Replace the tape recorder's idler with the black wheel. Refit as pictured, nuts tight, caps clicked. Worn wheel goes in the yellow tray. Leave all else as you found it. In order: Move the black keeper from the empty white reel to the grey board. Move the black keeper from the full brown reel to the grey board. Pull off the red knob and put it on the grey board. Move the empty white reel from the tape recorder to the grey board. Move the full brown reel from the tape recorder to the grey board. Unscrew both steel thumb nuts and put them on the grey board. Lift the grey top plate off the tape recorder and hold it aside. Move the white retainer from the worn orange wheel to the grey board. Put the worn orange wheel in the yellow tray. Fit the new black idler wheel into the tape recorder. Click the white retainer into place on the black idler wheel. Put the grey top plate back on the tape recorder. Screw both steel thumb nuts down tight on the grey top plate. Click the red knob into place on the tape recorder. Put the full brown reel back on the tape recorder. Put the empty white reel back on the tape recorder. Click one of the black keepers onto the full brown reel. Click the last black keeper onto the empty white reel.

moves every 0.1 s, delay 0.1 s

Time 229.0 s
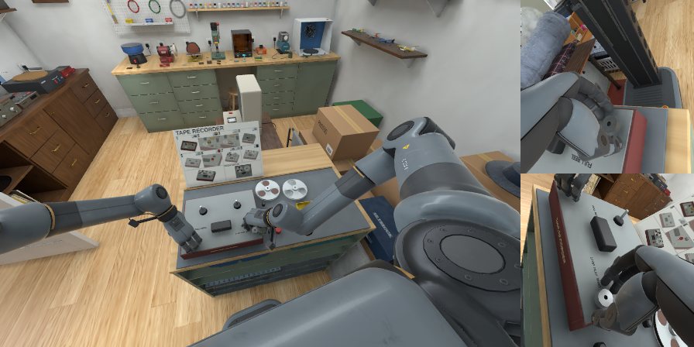C548 R491669323500600500405500530036t517521623i526574624m506572624r487541563e579560325 L428669309500600500409500542036t516480624i526426625m506427625r485427621e385563264 E481549

R501499500499442500500i500499500 L499500499501445500500e474492460
R502499500499442500500 L501499499501445500500t501499500
R502499500499442500500 L501499499501444500500
R501499500499442500500 L501500498501444500500
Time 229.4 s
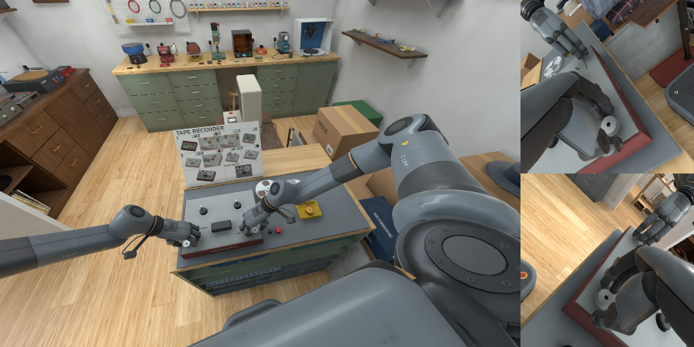C548 R492669323500600500415500447036t517521623i526573624m506573624r487541566e573561327 L428669310499600500409499459035t517479624i526427625m506427625r485427621e376560247 E481549

R500499500500443499500 L501500498502444500500
R499499500500443499500 L501499499502444500500
R500499501500442499500 L501499498501444500500
R500499501500442499500 L502500499501444500500
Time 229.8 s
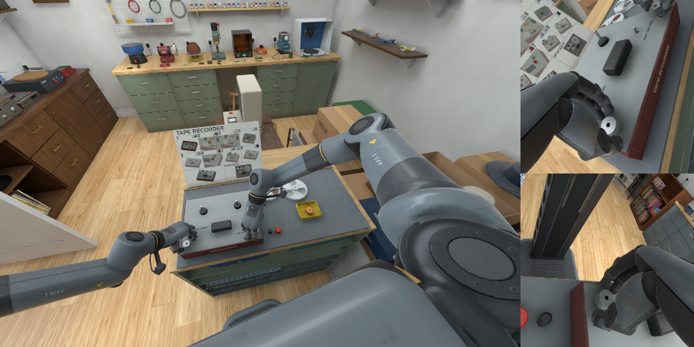C548 R492669323499600500485500401036t517521623i526573624m506573624r487541566e554563332 L428669309500600500472500404035t517479624i526427625m506427625r485427621e374561239 E481549

R500500500500442499500 L502500499501444501500e506526505
R501500500500443498500 L502499499500445501500
R501499500500443498500 L502499499500445501500e515533519
R501499500500446499500 L502500499500448502500
